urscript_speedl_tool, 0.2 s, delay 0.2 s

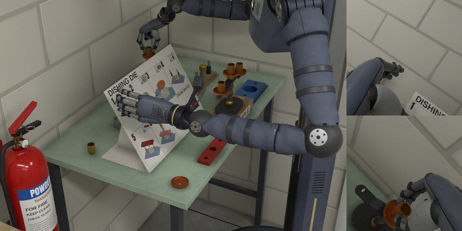R -112 812 1883, -4 100 0, -97 -4 24, 19, tips 15 29 124, 23 62 125, 6 64 125, -10 43 56, -22 42 51. L -108 685 1261, -42 18 89, 88 32 35, 96, tips 15 12 123, 21 -106 124, 4 -106 125, -13 -107 122, -28 -104 102. Base. Camera 989, -1 51 86, 100 2 0

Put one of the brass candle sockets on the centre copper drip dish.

speedl(in_tool([0.000, 0.000, 0.000, -0.01, -0.01, 0.85]), a=5) # right
rq_move(244) # right
set_thumb([-0.004, -0.007, -0.002]) # right
set_index([0.000, 0.000, 0.000]) # right
set_middle([0.000, 0.000, 0.000]) # right
set_ring([0.000, 0.000, 0.000]) # right
set_little([0.000, 0.000, 0.000]) # right
speedl(in_tool([0.000, 0.000, 0.000, 0.00, 0.00, 0.00]), a=5) # left
rq_move(0) # left
set_thumb([0.000, 0.000, 0.000]) # left
set_index([0.000, 0.000, 0.000]) # left
set_middle([0.000, 0.000, 0.000]) # left
set_ring([0.000, 0.000, 0.000]) # left
set_little([0.000, 0.000, 0.000]) # left
set_base([0.000, 0.000, 0.00])
